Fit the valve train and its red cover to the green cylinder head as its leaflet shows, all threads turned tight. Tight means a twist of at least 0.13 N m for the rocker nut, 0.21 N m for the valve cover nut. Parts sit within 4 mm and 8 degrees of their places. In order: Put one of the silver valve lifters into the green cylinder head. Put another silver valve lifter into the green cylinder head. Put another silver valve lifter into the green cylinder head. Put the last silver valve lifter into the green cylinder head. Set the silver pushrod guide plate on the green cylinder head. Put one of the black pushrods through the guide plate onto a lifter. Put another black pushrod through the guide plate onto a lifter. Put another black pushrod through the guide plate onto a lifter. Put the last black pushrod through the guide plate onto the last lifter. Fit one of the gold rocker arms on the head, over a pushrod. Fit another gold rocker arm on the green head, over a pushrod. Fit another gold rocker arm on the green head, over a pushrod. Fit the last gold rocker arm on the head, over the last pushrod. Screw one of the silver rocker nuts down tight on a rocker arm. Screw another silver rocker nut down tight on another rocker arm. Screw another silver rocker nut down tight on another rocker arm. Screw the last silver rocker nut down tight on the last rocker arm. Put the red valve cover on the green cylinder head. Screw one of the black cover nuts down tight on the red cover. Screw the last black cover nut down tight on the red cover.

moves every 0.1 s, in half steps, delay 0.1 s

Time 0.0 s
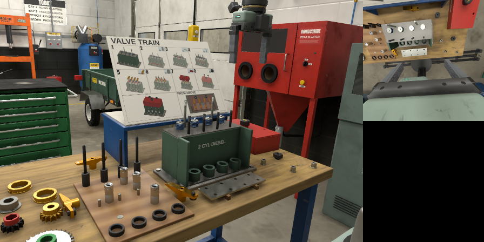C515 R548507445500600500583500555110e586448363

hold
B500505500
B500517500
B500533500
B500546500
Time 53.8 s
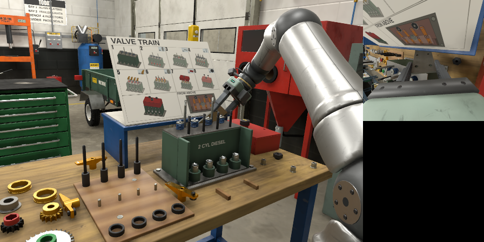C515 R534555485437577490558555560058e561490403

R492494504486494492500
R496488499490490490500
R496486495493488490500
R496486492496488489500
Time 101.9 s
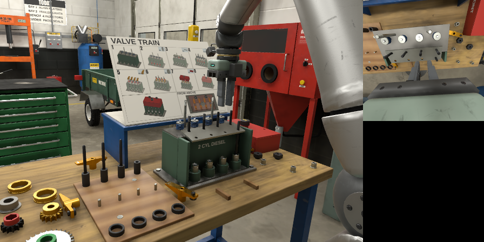C515 R532537447501600499583500556020e544456361

R400502476
R400516476500502500503
R401528478
R403534479e454516500
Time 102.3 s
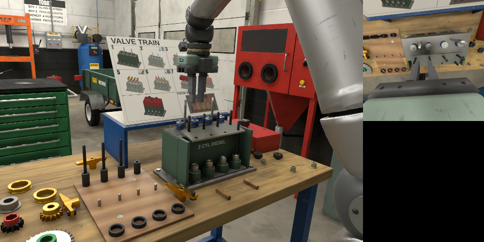C515 R510537442501600499583500556023e537457359

R406534478502500501500
R404536477
R406538478
R405538480
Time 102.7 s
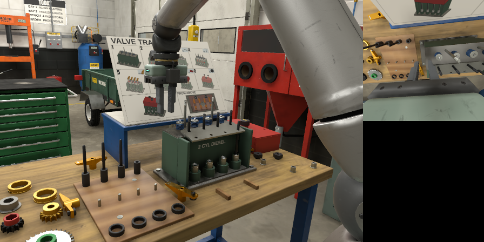C515 R489544437501600499583500555023e527460360

R406536478
R409534478502500501500
R426528481
R447520487
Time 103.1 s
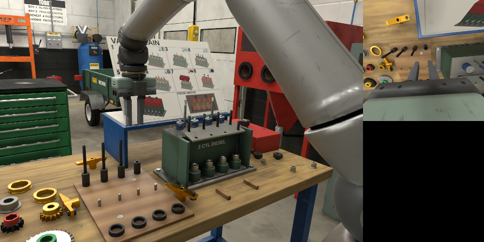C515 R468552432501600500583500555023e517467361

R472512494
R491504498
hold
hold
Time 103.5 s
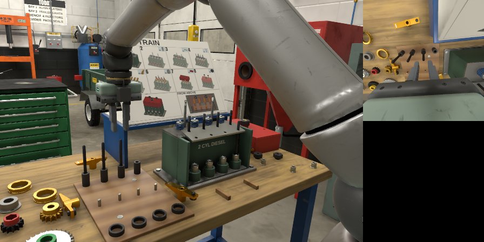C515 R460555430501600500583500555023e513470362

R502516501
R502530501
R500536500
R500534500
